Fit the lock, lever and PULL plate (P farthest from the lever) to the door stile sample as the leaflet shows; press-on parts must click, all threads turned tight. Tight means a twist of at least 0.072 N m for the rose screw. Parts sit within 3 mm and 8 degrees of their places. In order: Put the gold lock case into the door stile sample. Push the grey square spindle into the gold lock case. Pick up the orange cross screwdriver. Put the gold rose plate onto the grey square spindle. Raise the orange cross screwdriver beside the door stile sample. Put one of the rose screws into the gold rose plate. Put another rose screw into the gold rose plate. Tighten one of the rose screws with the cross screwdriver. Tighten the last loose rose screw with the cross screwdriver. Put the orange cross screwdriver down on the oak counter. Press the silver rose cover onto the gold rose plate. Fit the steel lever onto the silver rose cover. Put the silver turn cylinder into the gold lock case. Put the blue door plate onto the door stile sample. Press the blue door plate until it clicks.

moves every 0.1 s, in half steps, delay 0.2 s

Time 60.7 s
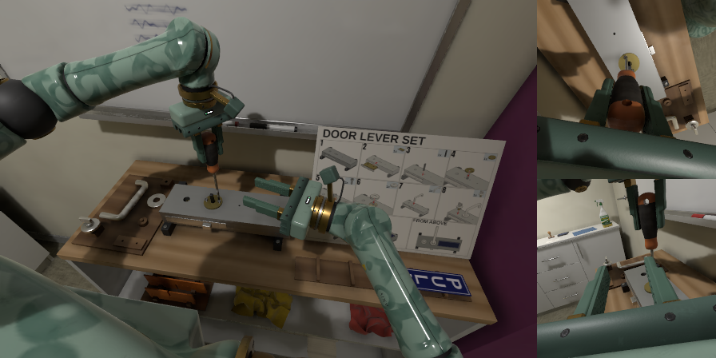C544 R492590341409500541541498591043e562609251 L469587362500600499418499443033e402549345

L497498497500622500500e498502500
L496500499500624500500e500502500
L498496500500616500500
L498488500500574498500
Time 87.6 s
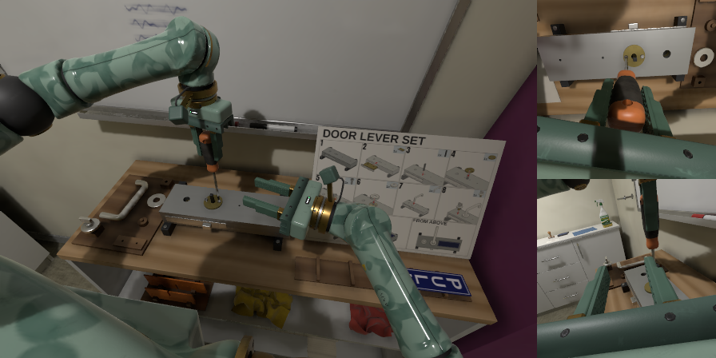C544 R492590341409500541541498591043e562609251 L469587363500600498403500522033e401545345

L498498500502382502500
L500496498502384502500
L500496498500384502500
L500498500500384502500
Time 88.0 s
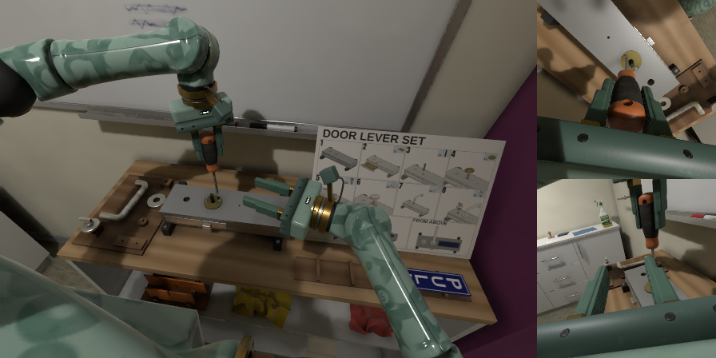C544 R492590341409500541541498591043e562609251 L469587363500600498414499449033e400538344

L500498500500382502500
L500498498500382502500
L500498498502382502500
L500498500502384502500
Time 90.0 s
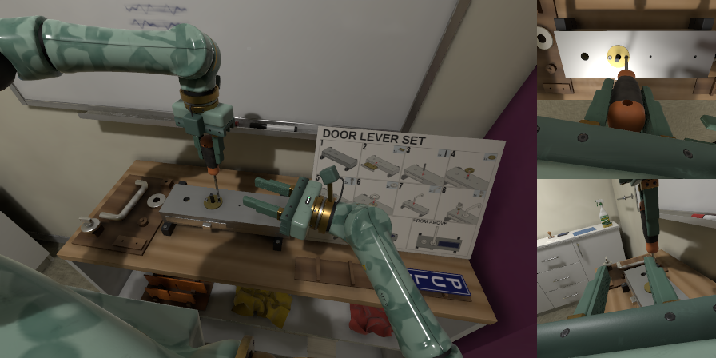C544 R492590341409500541541498591043e563609251 L469589363500600498588500452033e401528341

L500500498498622498500
L498500498498622498500
L498500498498622498500
L498500498498620498500
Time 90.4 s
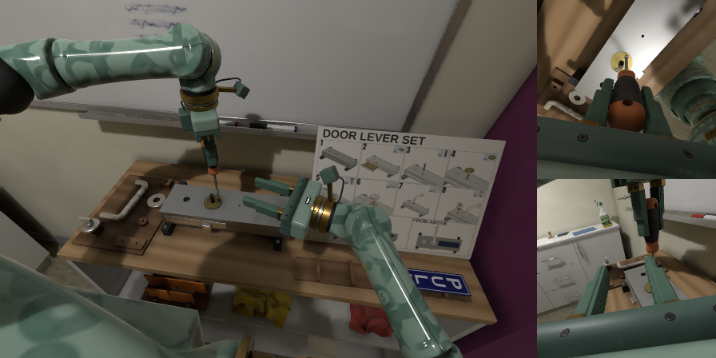C544 R492590341409500541541498591043e563609251 L469589363499600498517499401033e400537344

L500500498498624498500
L500500498498624498500
L499500496498622498500
L499502496498624498500
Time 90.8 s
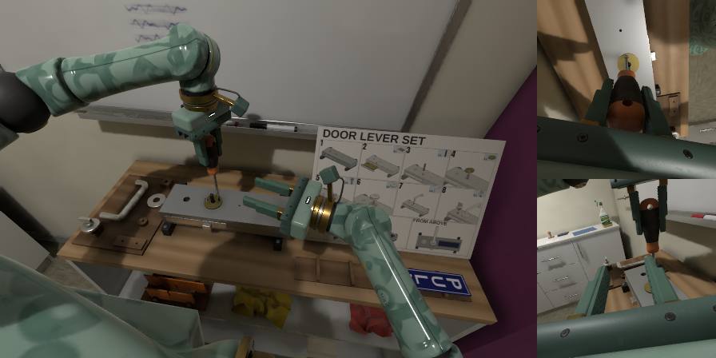C544 R492590341409500541541498591043e563609251 L469589363500600498434498425033e400546345

L498502498498622498500
L498502498498622498500
L498502498498620498500e506512499
L500502498498620498500e502498500
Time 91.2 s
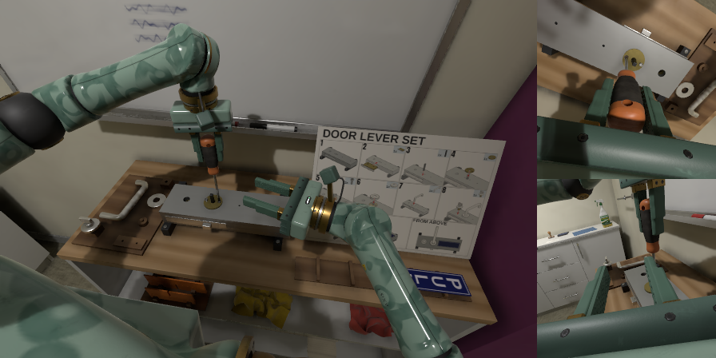C544 R492590341409500541541498591043e563609251 L469589363500600499400500506033e402554345

L500502498498622500500e502496500
L500502498498622500500e502500500
L498502498498614500500e500498500
L498502498498572500500
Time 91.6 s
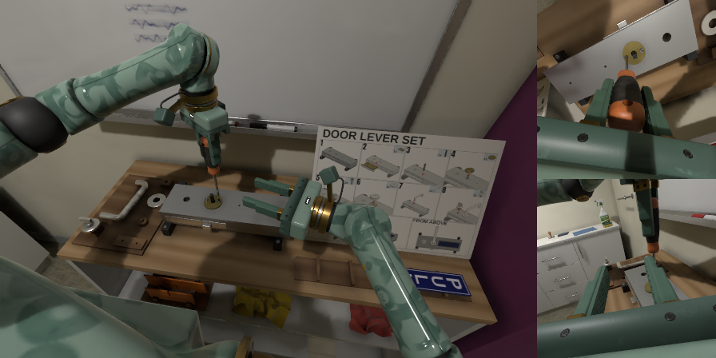C544 R492590341409500541541498591043e562609251 L469589363500600498442501581033e403556345

hold
hold
hold
L498492498
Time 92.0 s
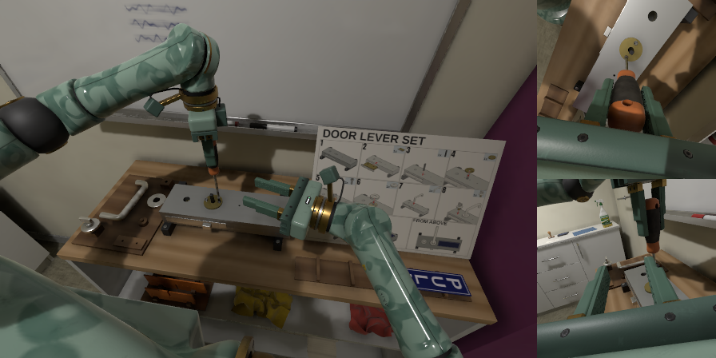C544 R492590341409500541541498591043e563609251 L469589363500600498481502598033e403556345

L498484498498492500500
L498482498500452502500
L498490498500408502500
L500496498500386502500
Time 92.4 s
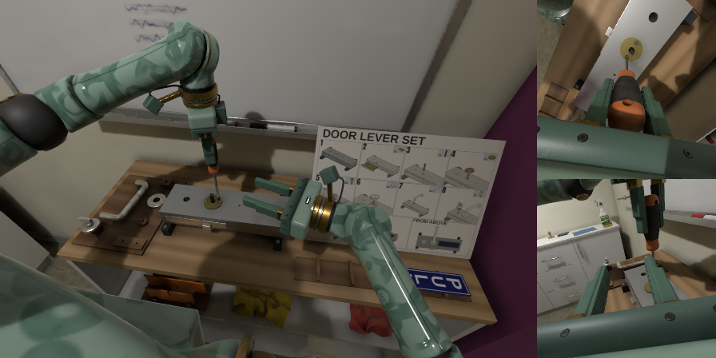C544 R492590341409500541541498591043e563609251 L469587363500600497476502597033e403555345

L500498500502382502500
L500498498502384502500
L500498498500384502500
L498498500500382502500
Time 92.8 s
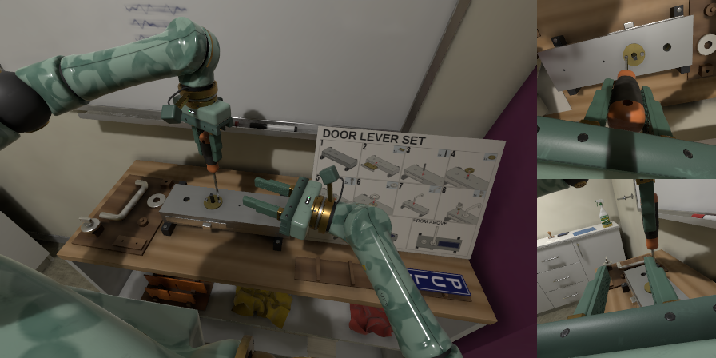C544 R492590341409500541541498591043e563609251 L469587363499600498412501548033e401546345

L498498500502382502500
L500498498502382502500
L500498498500382502500
L500498498500382502500
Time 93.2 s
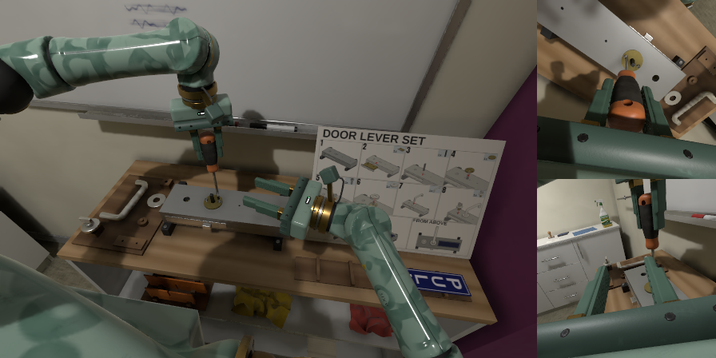C544 R492590341409500541541498591043e563609251 L469587363500600498407499464033e400537344

L500498500500382502500e509454486
L500496500500382502500
L500496498502382502500
L500500498502382502500
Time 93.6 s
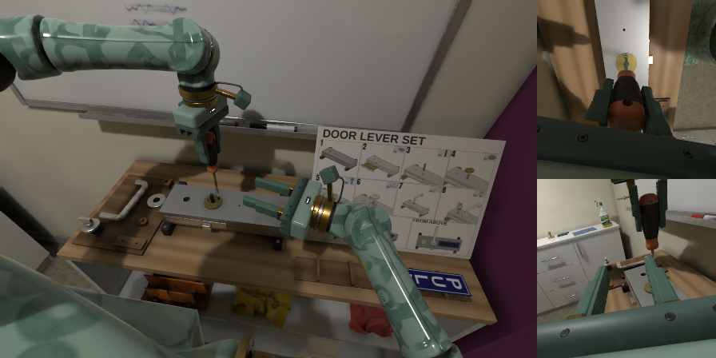C544 R492590341409500541541498591043e562609251 L469587363500600498467498406033e400528341

L500498500500382502500
L500496500500382502500e508488493
L500498498500382502500e500502500
L498500500500382502500e495506503
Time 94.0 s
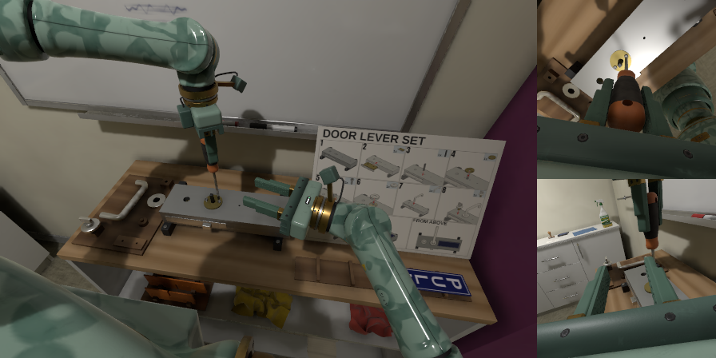C544 R492590341409500541541498591043e562609251 L469587363500600498551498414033e403520338

L498498500500382502500e498502502
L500498498502382502500e502498498
L500500500502392502500e503494497
L500508500500432500500
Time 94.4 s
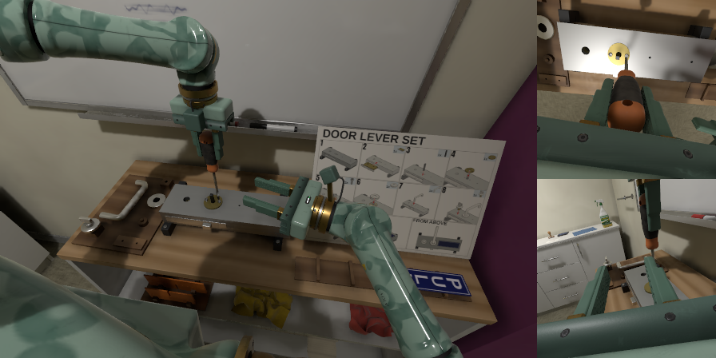C544 R492590341409500541541498591043e562609251 L469587363499600497598500483033e403520338

L498516498500482500500
L498514498500544500500
L500504500500594498500
L500500500498618498500
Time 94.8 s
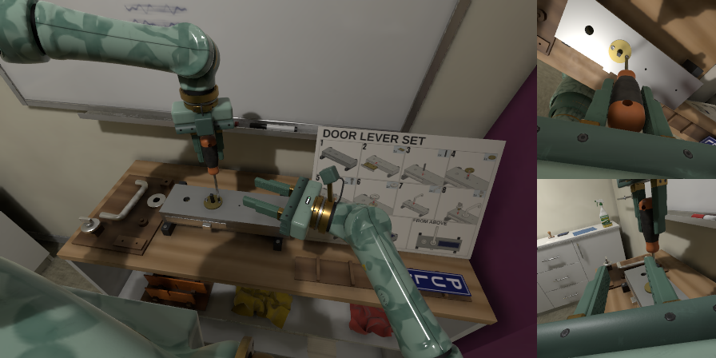C544 R492590341409500541541498591043e562609251 L469589363499600498600501510033e403521338

L500500500498622498500
L498500498498624498500
L498502498499622496500
L498502498498624498500
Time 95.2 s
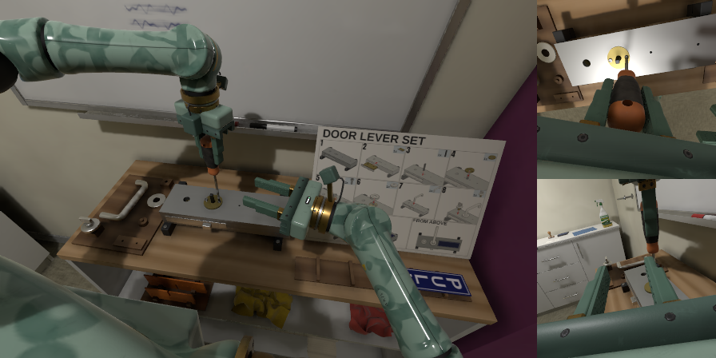C544 R492590341409500541541498591043e562609251 L469589363499600498579500438033e401528341

L500502498498622498500
L500502498498622498500
L498502498498622498500
L498502498498622498500
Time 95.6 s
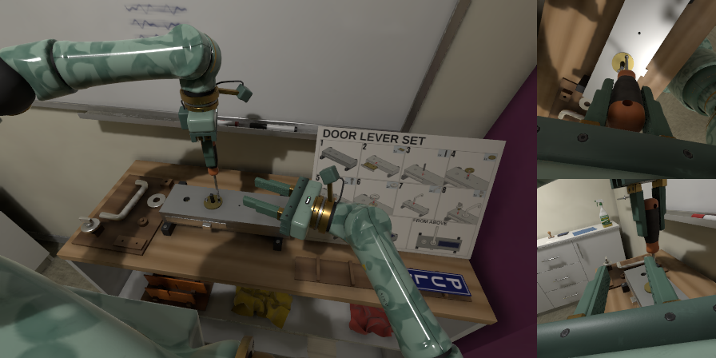C544 R492590341409500541541498591043e562609251 L469589363499600499489498401033e400540344

L498502498498622498500
L498502498498620498500
L498502498498624498500
L498502498498624498500
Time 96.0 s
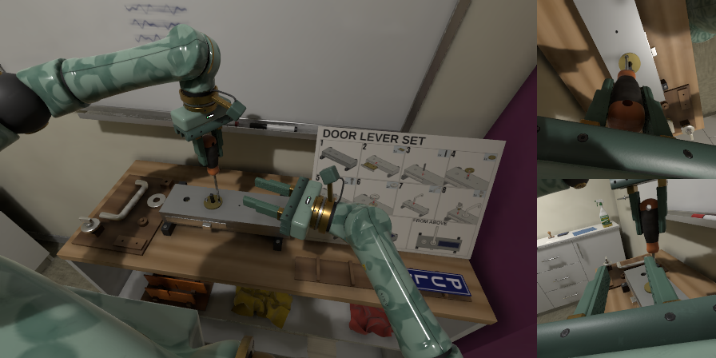C544 R492590341409500541541498591043e562609251 L469589363500600499423499437033e400546345

L499502496498622500500
L501502496498622500500e511526498
L498502498498622500500e506514499
L498502498498622498500e502504500
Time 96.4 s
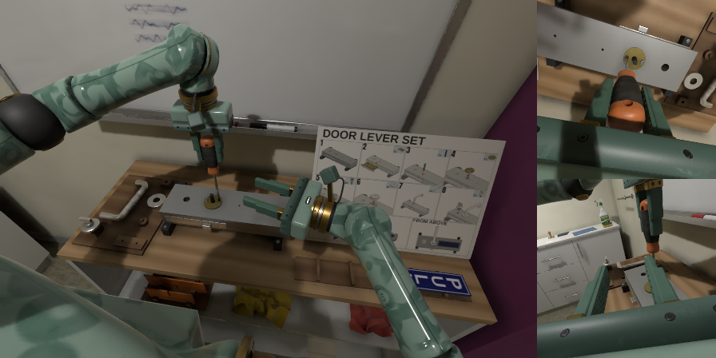C544 R492590341409500541541498591043e562609251 L469589363500600499402500522033e402555345

L498502498498620500500e502500498
L500502498498622500500e502498498
L500500498498616500500
L498492498498572500500
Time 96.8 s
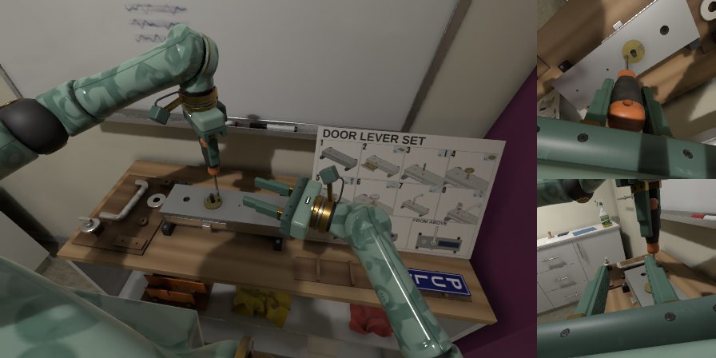C544 R492590341409500541541498591043e562609251 L469589363500600498466502594033e403556345

L498484498500520500500
L499484496500456502500
L501492496500408502500
L500496500500386502500
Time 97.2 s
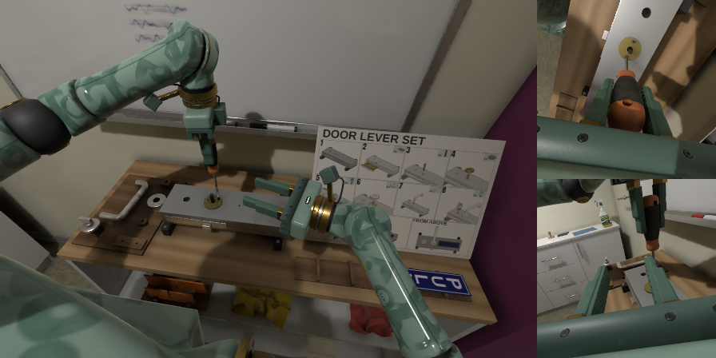C544 R492590341409500541541498591043e562609251 L469587363500600498492502600033e403557345

L500498500502382502500
L498498498502382502500e492464500
L500498498500384502500
L500498500500382502500
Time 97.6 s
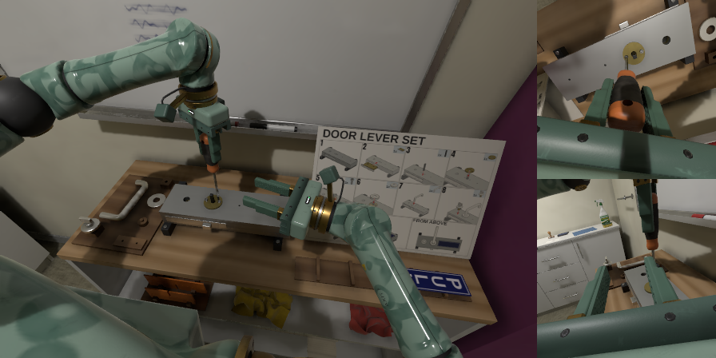C544 R492590341409500541541498591043e562609251 L469587363499600498422501562033e401548345

L500496500502384502500
L498496498502382502500
L498498498500382502500
L500498500500384502500
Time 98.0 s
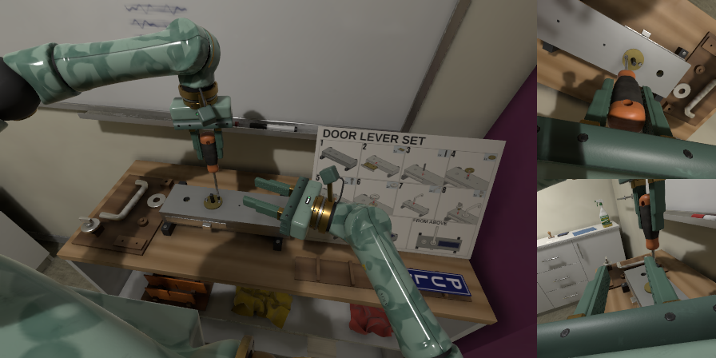C544 R492590341409500541541498591043e563609251 L469587363500600498402499480033e400540344

L500498500500382502500
L500498498502382502500
L500498498502384502500
L500498498500384502500
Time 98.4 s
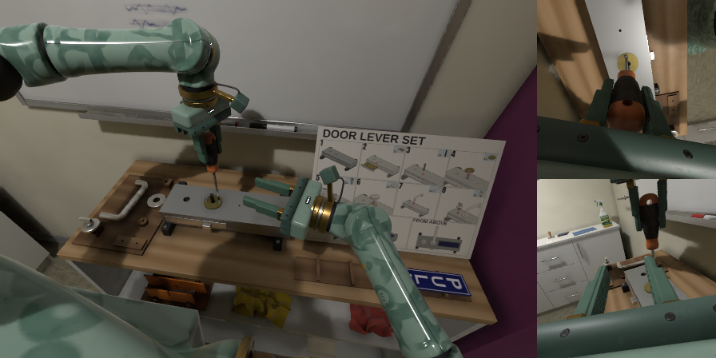C544 R492590341409500541541498591043e563609251 L469587363500600498452498412033e400531342

L500498498500382502500e514458483
L500498500500382502500
L500496500502382502500e511476488
L500498500500382502500e503492495
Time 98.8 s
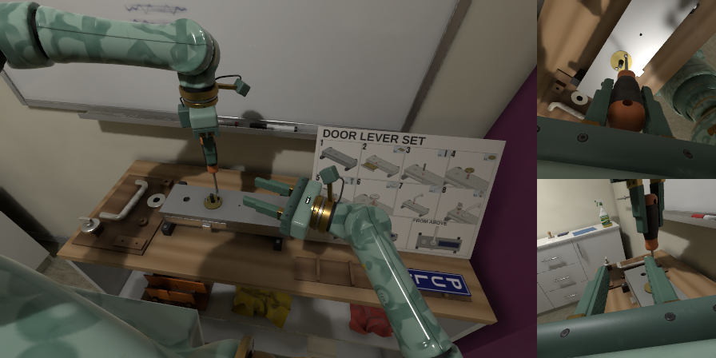C544 R492590341409500541541498591043e562609251 L469587363499600498535498406033e402523339

L500498500500384502500e500504502
L498498500500382502500e498502502
L498498498502390502500e498500500
L500498500502430500500
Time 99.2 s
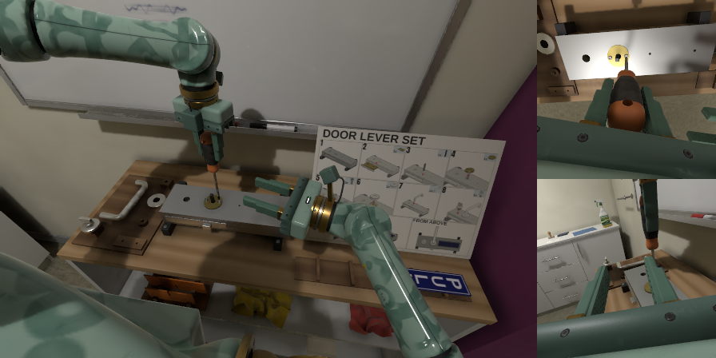C544 R492590341409500541541498591043e563610251 L469587363499600497594500466033e403520338

L500500500500474500500
hold
L498498498500500500500
hold
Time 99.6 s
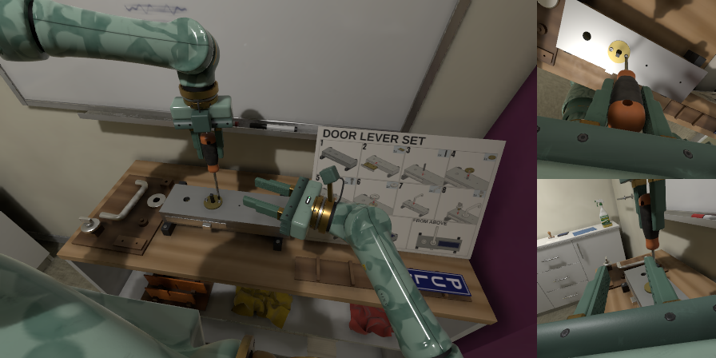C544 R492590341409500541541498591043e563610251 L469587363500600498600501507033e403520338

hold
L498508498502500500500
L499514496502508500500
L499512496502546498500
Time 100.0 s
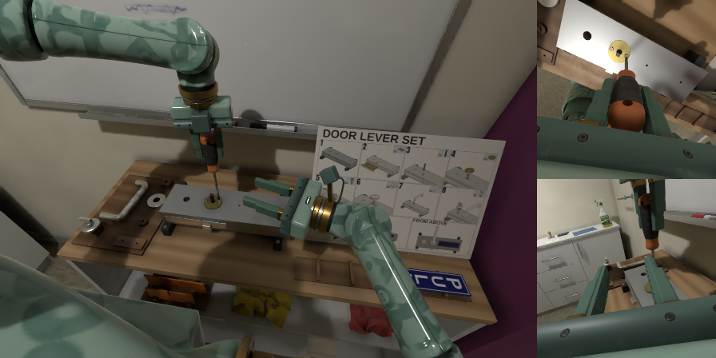C544 R492590341409500541541498591043e563610251 L469588363500600498600501508033e403520338

L500504498500584498500
L498500498500602500500
L500500500498606500500
L500500498500606500500
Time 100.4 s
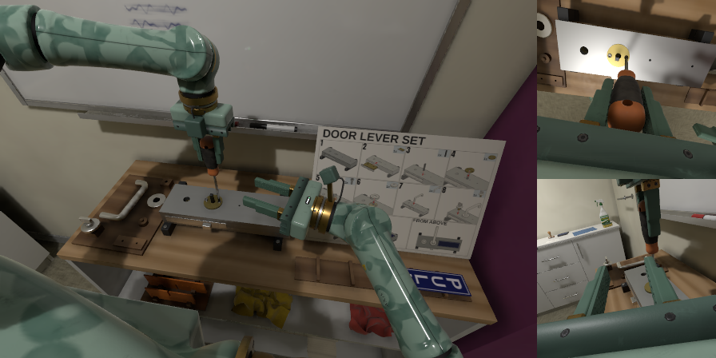C544 R492590341409500541541498591043e563610251 L469589363500600500591500458033e401525340

L498500498500606500500
L498500498500606500500
L498500498498606500500
L500500498498606500500
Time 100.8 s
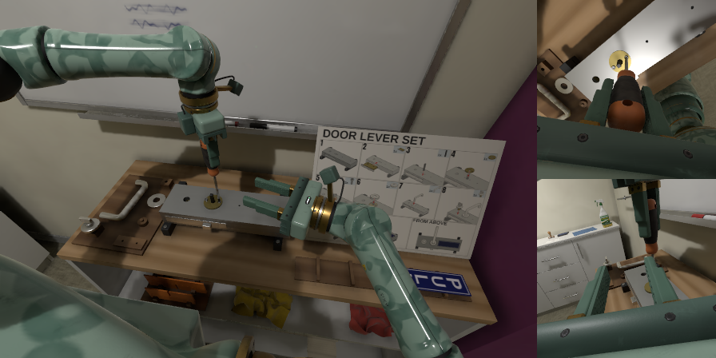C544 R492590341409500541541498591043e563610251 L469589363500600500543500410033e400532343

L500500498500606500500
L499500496500606500500
L498500498498598500500
L498500498498564500500
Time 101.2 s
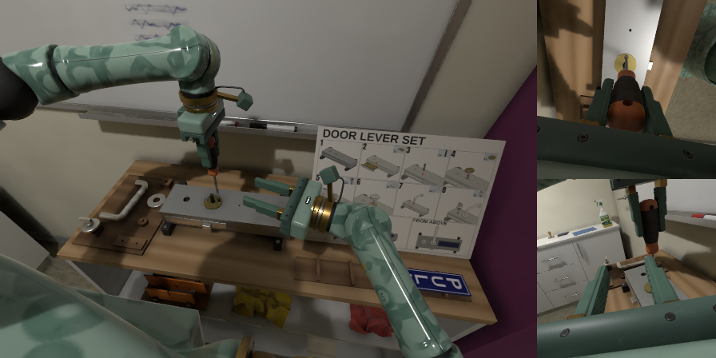C544 R492590341409500541541498591043e563610251 L469589363500600500468500405033e399540344

L500500498498526500500
hold
hold
hold
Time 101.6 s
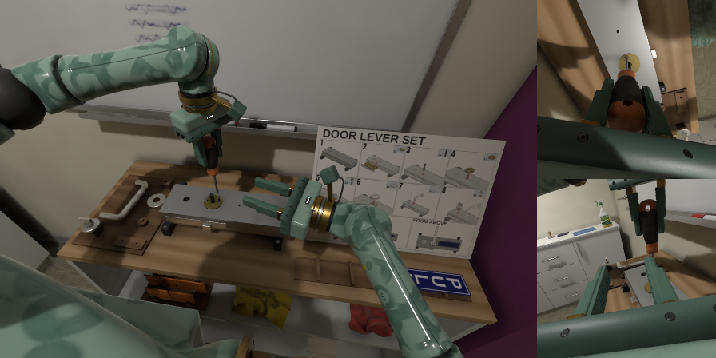C544 R492590341409500541541498591043e563610251 L469589363500600500434500425033e399545345

L499500496498504500500
L499500496498534500500
L499500496498566500500
L501500496498584502500
L499500496498580502500
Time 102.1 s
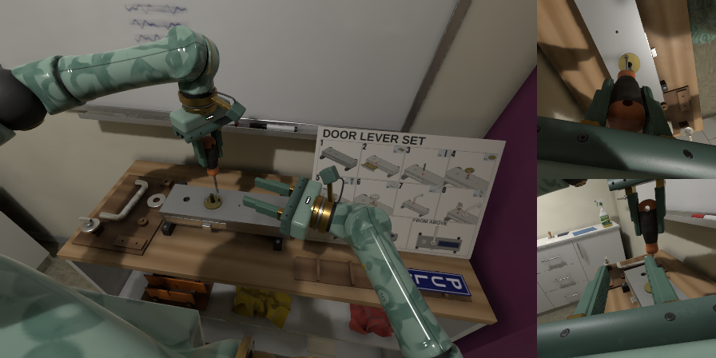C544 R492590341409500541541498591043e563610251 L469589363500600500423500436033e400547345

L498500498498552500500
hold
hold
hold
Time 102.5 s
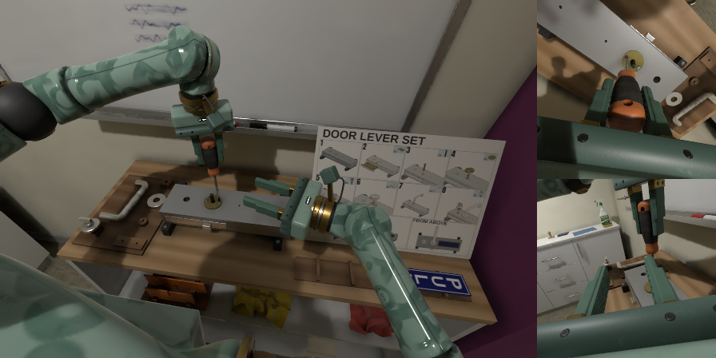C544 R492590341409500541541498591043e563610251 L469589362500600500403500477033e401550345

L500500498498500502500
L499500496498508502500
L499500496498542500500
L498500498496578499500e511532498
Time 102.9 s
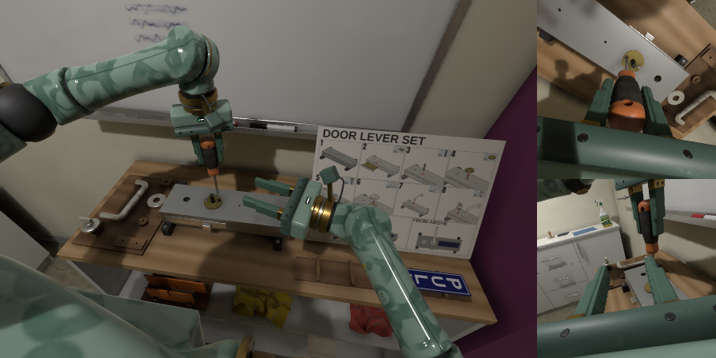C544 R492590341409500541541498591043e563610251 L469589363500600500403500478033e401550345

L498500498496598501500
L498500498498596502500e509518498
L498500498498560500500
L498500498498524500500
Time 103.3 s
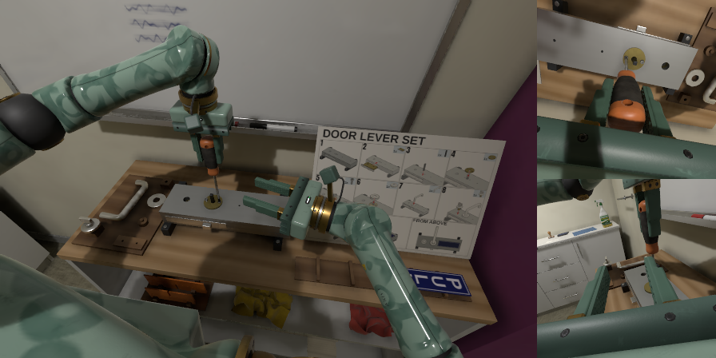C544 R492590341409500541541498591043e563609251 L469589363500600500403500525033e402555345

hold
hold
hold
L498500498498504500500
